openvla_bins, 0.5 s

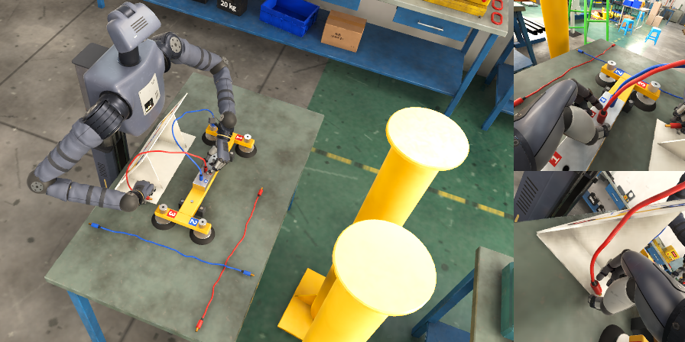R -466 107 1947, 6 44 90, 8 -90 44, 16, tips 15 25 125, 15 69 126, 6 44 74, -10 40 66, -21 39 60. L -211 -13 1957, -69 67 26, -50 -71 49, 15, tips 15 -26 124, 15 -68 126, 7 -43 74, -10 -41 65, -21 -39 59. Base. Camera 2478, 11 -62 -78

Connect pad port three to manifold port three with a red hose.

128 128 128 128 128 128 15 128 135 128 128 123 128 128 128 128 128 128 128 128 128 128 128 128 128 128 128 128 39 128 128 128 128 128 128 128 128 128 128 128 128 128 128 128 128 128 128
